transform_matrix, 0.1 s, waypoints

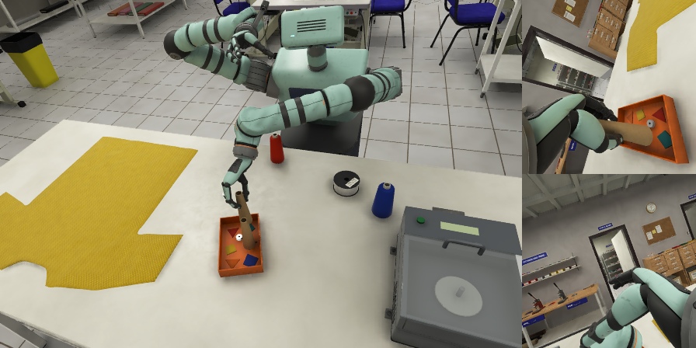R 483 -80 1240, 59 76 -27, 80 -54 26, 81, tips 13 -10 103, 18 89 104, 3 90 105. L 694 -84 940, 24 26 -93, -91 40 -12, 18, tips 12 -24 104, 20 -54 106, 5 -54 105. Camera 1198 223 1563, -67 -31 -68, -33 94 -11
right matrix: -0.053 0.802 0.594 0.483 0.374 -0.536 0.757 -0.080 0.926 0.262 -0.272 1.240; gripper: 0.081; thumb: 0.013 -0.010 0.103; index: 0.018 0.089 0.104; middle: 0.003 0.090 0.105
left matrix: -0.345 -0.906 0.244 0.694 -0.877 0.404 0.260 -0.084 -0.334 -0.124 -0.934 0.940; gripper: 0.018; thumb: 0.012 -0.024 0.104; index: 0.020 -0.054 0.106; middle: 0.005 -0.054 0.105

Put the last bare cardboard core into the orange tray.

right matrix: -0.054 0.802 0.595 0.484 0.374 -0.536 0.757 -0.080 0.926 0.263 -0.272 1.240
left matrix: -0.328 -0.912 0.245 0.694 -0.883 0.389 0.265 -0.084 -0.336 -0.129 -0.933 0.939; gripper: 0.003; thumb: 0.014 -0.034 0.102; index: 0.019 -0.049 0.104; middle: 0.005 -0.049 0.104
